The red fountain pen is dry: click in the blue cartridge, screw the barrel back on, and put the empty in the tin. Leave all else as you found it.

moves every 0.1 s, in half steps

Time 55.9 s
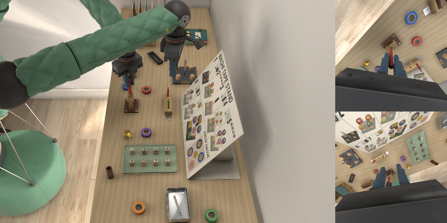C547 R508672453500600500478500402030e400624384 L465710478500600500577500564014e377597552

L497494503500492500500
hold
R498496506
hold
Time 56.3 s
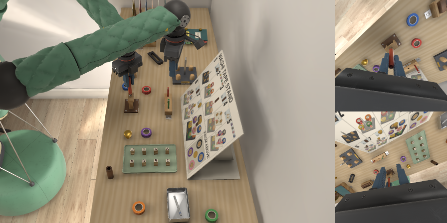C547 R508672453500600500478500402030e401624385 L465710478500600500574500567013e375596549

hold
L497500501
L497502501502504501500
L497502501500530500500
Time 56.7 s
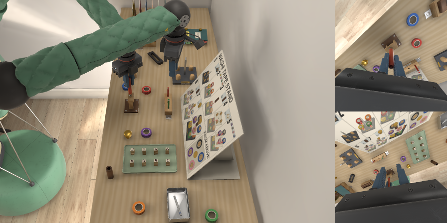C547 R508672453500600500478500402030e400624384 L465710478500600500575500566013e375596549

L497500503500562500500
L497500503500588500500
L497500503500606500500
L497500503499610502500
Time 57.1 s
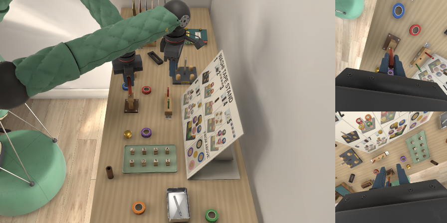C547 R508672453500600500478500402030e401624385 L465710478500600500599500513013e382601559

L497500501499616502500
L497500501500614500500
L497500501498612499500
L497500501497614501500
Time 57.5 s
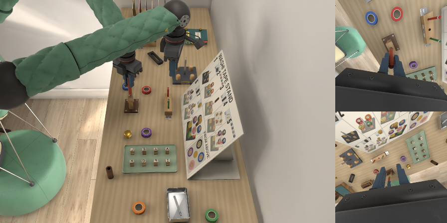C547 R508672453500600500478500402030e400624384 L465710478500600501575500434013e390610571

L497500501499612502500e546566535
L497500501499616502500
L497500501499616502500
L497500503497614501500e538566528
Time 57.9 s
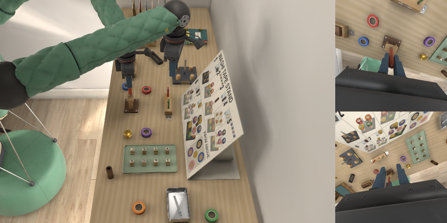C547 R508672453500600500478500402030e400624384 L465710478500600501512501401013e397621580

L497500503497614501500
L497500501500614500500
L497500501499614502500
L497500501499614502500e530562512
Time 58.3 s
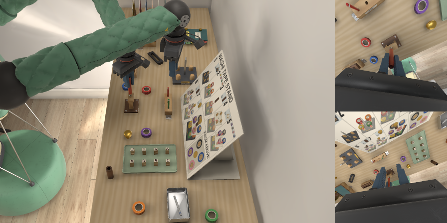C547 R508672453500600500478500402030e400624384 L465710478500600501427501432013e402631586

L497500501499612502500
L497500501500612500500
L497500501500612500500e526558506
L497502501499614502500
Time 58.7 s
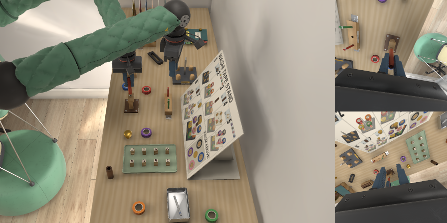C547 R508672453500600500478500402030e400624384 L465710478500600500400500508013e406640589

L497502501499614502500e521552502
L497502501500614500500
L497502501500612500500
L497502501499612502500e518550498
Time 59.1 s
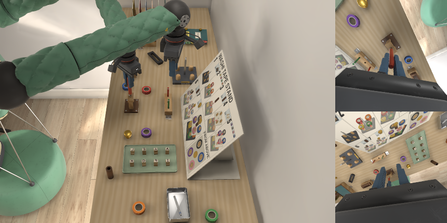C547 R508672453500600500478500402030e400624384 L465710478500600501439500579013e409648591

L497502501499614502500
L496502500500614500500
L497502501500612500500e512540496
L497502503499616502500
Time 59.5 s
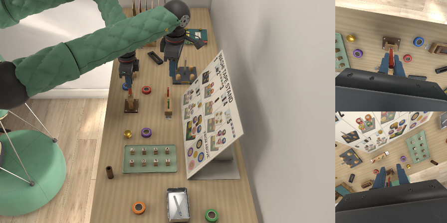C547 R508672453500600500478500402030e400624384 L465710478500600501507499600013e411654592

L497502503499614502500
L497502503500604500500
L497502501500586500500
L497502501500554500500
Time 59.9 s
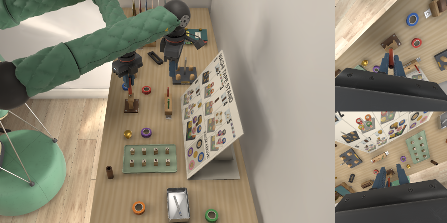C547 R508672453500600500478500402030e400624384 L465711478500600500580500560013e412660593

hold
L497502503500504500500
hold
L497502503500500500514
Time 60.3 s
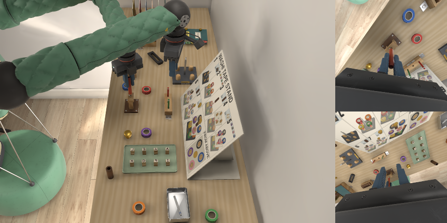C547 R508672453500600500478500402030e400624384 L465710478500600500585500553013e412661593

hold
hold
L497496501
L497494501500496500500
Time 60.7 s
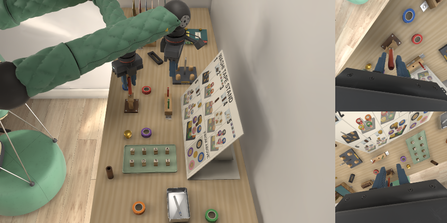C547 R508672453500600500478500402030e400624384 L465711478500600500585500553027e412661593

L497496501500470500500e502498490
L497496501500438500500
L497496501500412500500
L497498501498394499500e497488490
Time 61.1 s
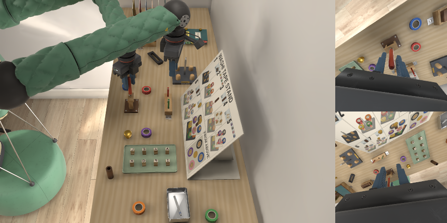C547 R508672453500600500478500402030e400624384 L465711478500600501557500582027e412658593

L499496504498390499500
L499494504500388500500
L497496501500388500500e498480484
L497498501500388500500
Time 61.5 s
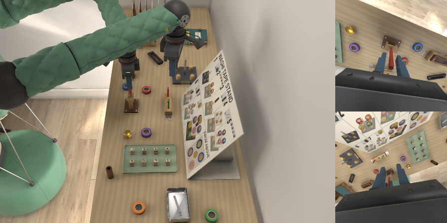C547 R508672453500600500478500402030e400624384 L465711478500600500478500598027e410652592

L497496501500388500500
L497496501500388500500e496480483
L497496501500386500500
L497496501501388498500
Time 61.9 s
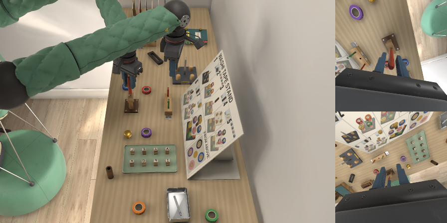C547 R508672453500600500478500402030e400624384 L465711478500600500413499549027e408645591

L497496501500388500500e493476480
L497496501498388499500
L497496501499386497500
L497498503500388500500e489470472
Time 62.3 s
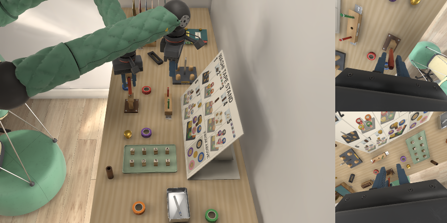C547 R508672453500600500478500402030e400624384 L465711478500600500403500477027e404636588

L497498501500390500500
L497494501500386500500
L497496501500388500500
L499496502500388500500e488468465
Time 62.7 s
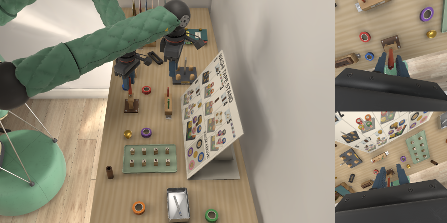C547 R508672453500600500478500402030e400624384 L465711478500600500461500408027e400627584

L497496501500388500500
L497496503501390498500
L497498503501388498500
L497496501500388500500e481468450
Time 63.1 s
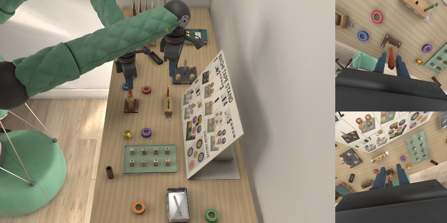C547 R508672453500600500478500402030e400624384 L465711478500600500541500409027e395617577

L497496501500386500500
L497494501500386500500
L497496501500390500500
L499496502500390500500
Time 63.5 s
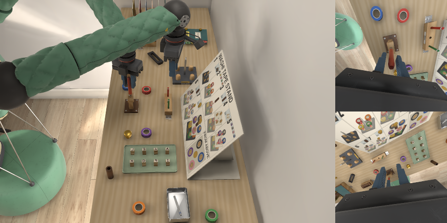C547 R508672453500600500478500402030e400624384 L465711478500600500595500469027e388607568

L499496504500386500500
L497496501500388500500
L497496501500400500500
L497496501500416500500e477488428
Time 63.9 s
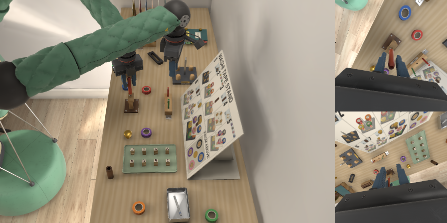C547 R508672453500600500478500402030e400624384 L465711478500600500588500548027e380599556

L497496503500448500500
L497496501501482498500
hold
hold
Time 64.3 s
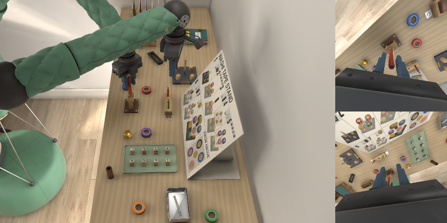C547 R508672453500600500478500402030e401624385 L465711478500600500574500567027e376596549

hold
L497498501500500500500
L497496501500500500473
hold
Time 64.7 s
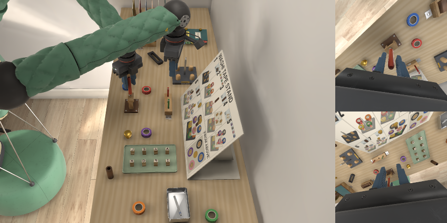C547 R508672453500600500478500402030e401624385 L465711478500600500574500567027e376597549

hold
L497498503
hold
hold
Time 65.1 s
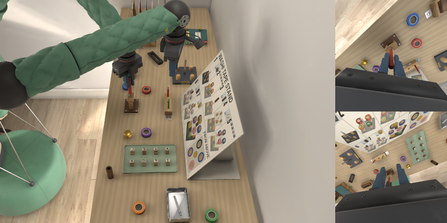C547 R508672453500600500478500402030e401624385 L465711478500600500575500567013e376596549

L497498501500516500500
L497498501500546500500
L497498503500576500500
L497498503499598502500
